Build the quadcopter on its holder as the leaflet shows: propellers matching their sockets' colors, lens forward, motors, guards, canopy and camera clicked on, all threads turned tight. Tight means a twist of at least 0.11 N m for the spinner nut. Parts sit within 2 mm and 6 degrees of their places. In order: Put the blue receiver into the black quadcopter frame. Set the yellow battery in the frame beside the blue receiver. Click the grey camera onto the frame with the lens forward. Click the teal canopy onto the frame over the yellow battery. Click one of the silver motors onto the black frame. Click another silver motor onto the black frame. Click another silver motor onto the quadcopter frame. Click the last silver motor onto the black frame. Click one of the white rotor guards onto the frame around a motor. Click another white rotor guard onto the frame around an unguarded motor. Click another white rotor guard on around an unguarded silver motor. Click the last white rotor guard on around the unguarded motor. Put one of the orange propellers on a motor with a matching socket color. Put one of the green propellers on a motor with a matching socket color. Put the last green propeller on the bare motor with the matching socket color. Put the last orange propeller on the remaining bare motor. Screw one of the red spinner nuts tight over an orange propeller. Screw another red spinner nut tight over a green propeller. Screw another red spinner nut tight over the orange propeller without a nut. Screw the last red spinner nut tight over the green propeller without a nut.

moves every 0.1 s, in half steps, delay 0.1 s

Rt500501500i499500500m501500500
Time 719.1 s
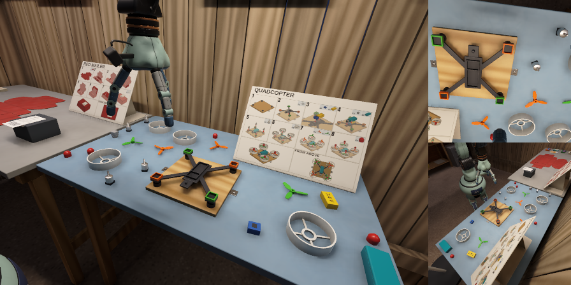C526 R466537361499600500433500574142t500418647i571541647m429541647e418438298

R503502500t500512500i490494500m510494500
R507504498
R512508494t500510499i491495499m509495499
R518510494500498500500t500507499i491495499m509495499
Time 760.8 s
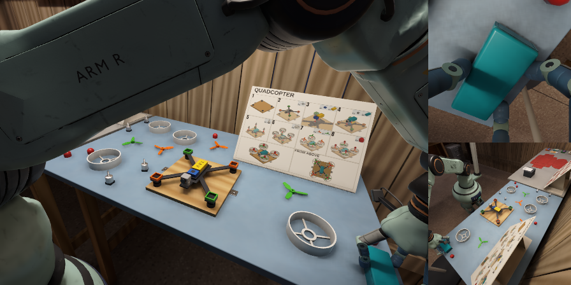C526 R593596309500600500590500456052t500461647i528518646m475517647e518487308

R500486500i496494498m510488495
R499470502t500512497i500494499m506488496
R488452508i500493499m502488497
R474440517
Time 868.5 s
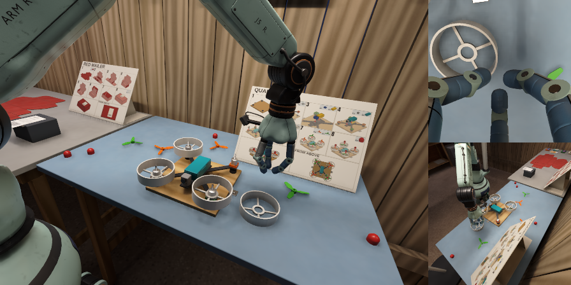C526 R543574364501600500588500547013t500482647i511506647m488507647e471466342

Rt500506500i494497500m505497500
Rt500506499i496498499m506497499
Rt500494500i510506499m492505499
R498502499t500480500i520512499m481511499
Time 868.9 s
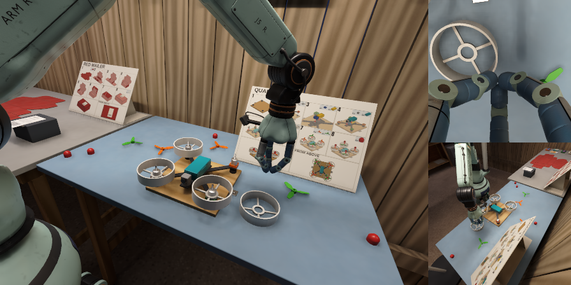C526 R543574364501600500588500547001t500489647i506503648m492504648e471466342

R500502497t500474500i529517499m471517499
R500502497t500468500i533519500m467519500
R498504496t500462500i534520500m466520500
R497506495
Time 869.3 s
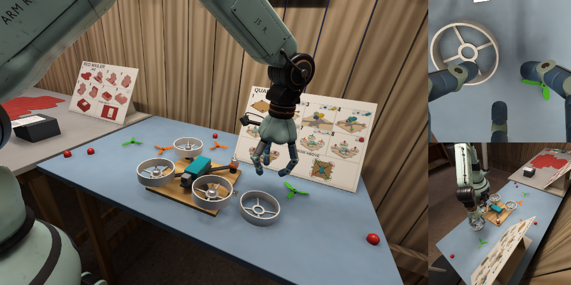C526 R543574364501600500588500547060t500462647i533519647m467519647e471466342

R497506495i514508499
R498506493500498500500
R498508493
R496508492500498500500
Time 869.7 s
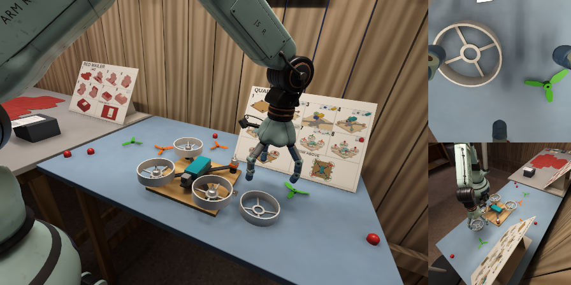C526 R542575363501600500588500548115t500434647i556533647m444533647e471466342

R495510491500498500500
R495510491500496500500
R495510491500496500500
R496510489500496500500
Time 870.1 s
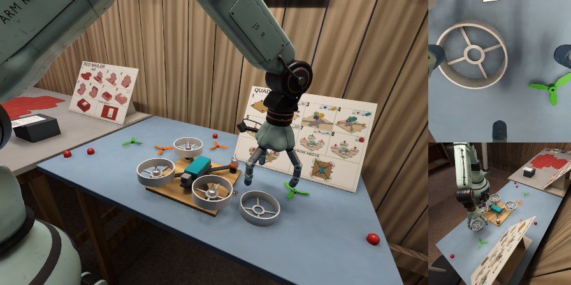C526 R541577361501600500587500550116t500434647i557533647m443533647e471466341

R496512489500496500500
R494514488500494500500
R494514488500494500500
R494512488500496500500
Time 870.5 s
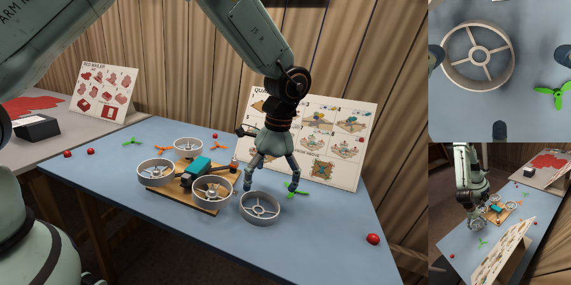C526 R540580358501600500585500553116t500434647i557533647m443533647e471466341

R494512488500496500500
R494512488500494500500
R496512489
R496512492499496502500
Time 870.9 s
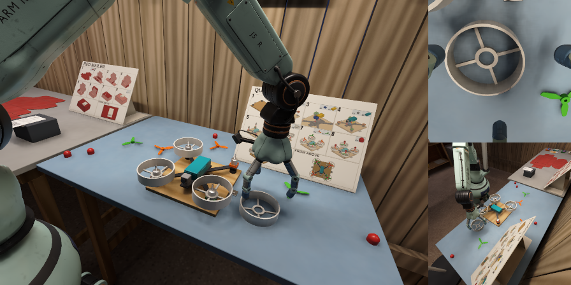C526 R539583355501600500583499556116t500434647i557533647m443533647e472466340

R496512492499496502500
R496510492500496500500
R496508492
R498508493500498500500
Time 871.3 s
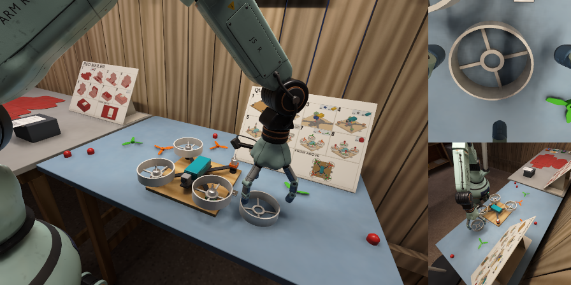C526 R538585354500600500581500559116t500434647i557533647m443533647e473466340

R498510493500496500500
R498508496
R498506496500498500500
R498506496
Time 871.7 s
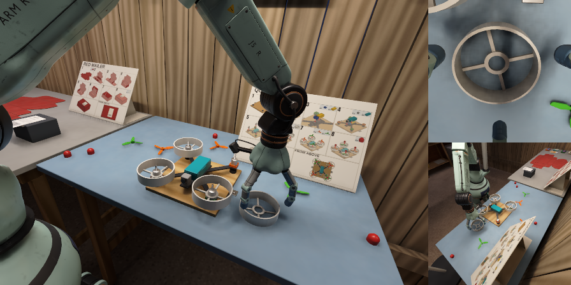C526 R538587352500600500580500560116t500434647i557533647m443533647e473467339

R500506497500498500500
R498506499
R498504499
R498504499500498500500
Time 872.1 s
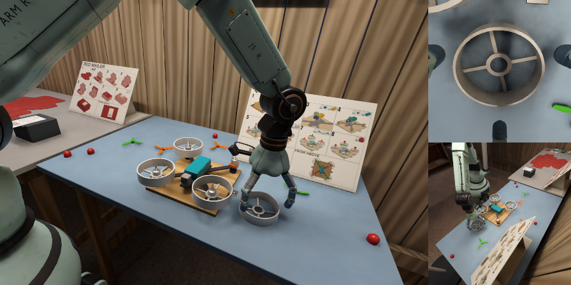C526 R537588352500600500579500561116t500434647i557533647m443533647e474467339

hold
R500502500
hold
hold
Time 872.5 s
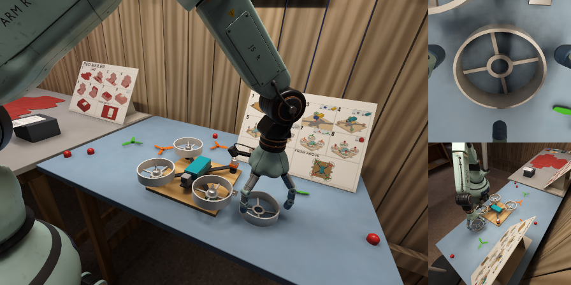C526 R537589351500600500578500562116t500434647i557533647m443533647e474467339

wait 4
R500514500
R500526500
R500530500
R500526500
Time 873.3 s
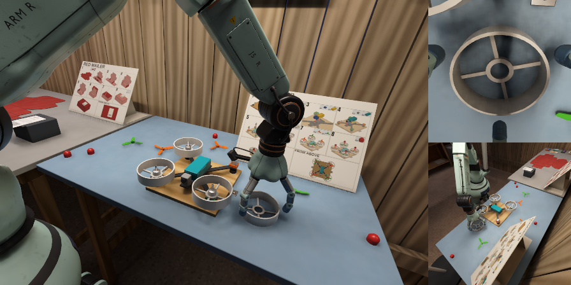C526 R537593351500600500578500562116t500434647i557533647m443533647e475469340

R500518500
R500510500
hold
hold
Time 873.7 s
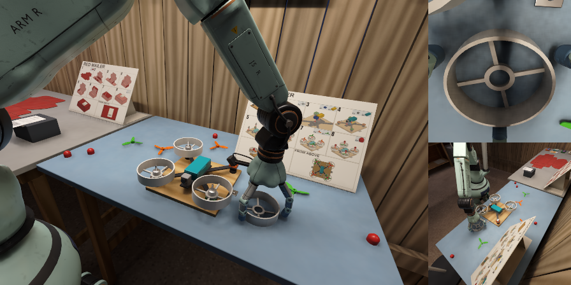C526 R537596352500600500578500562116t500434647i557533647m443533647e477471340

hold
Rt500506500i496498500m504498500
hold
Ri496497500m504498500
Ri496497500m504498500
Ri496497500m504498500
Rt500496500i496498500m504498500
